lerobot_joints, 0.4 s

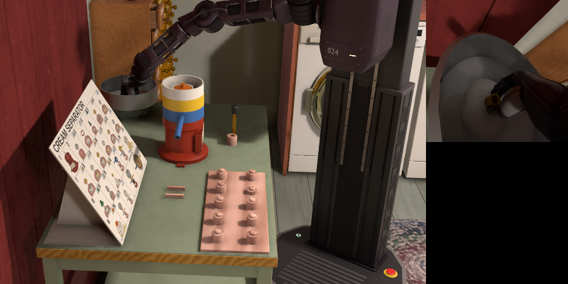R joints 62 74 -122 42 83 -39 99, 270 -717 23, 0 0 -100, -27 -96 0, 21, tips 12 22 105, 20 55 105, 5 56 105, -8 34 55, -18 33 50. Torso joints 666. Base. Camera 1696 697 892, -72 -53 -45, -60 80 2
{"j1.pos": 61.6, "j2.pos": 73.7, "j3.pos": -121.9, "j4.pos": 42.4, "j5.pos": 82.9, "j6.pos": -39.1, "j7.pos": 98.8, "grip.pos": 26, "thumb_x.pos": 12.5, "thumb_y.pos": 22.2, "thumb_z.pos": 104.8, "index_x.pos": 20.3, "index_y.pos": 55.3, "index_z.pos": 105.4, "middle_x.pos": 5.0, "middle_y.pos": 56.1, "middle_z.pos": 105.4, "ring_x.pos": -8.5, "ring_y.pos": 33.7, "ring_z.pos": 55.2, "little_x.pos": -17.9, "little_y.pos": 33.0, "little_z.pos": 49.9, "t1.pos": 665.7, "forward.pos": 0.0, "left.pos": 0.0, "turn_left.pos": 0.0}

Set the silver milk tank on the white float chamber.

{"j1.pos": 63.8, "j2.pos": 75.5, "j3.pos": -122.0, "j4.pos": 45.1, "j5.pos": 80.4, "j6.pos": -40.3, "j7.pos": 99.2, "grip.pos": 4, "thumb_x.pos": 15.0, "thumb_y.pos": 48.4, "thumb_z.pos": 94.1, "index_x.pos": 17.7, "index_y.pos": 41.4, "index_z.pos": 101.0, "middle_x.pos": 5.0, "middle_y.pos": 42.8, "middle_z.pos": 99.7, "ring_x.pos": -8.4, "ring_y.pos": 33.7, "ring_z.pos": 51.9, "little_x.pos": -17.0, "little_y.pos": 33.5, "little_z.pos": 46.9, "t1.pos": 665.8, "forward.pos": 0.0, "left.pos": 0.0, "turn_left.pos": 0.0}
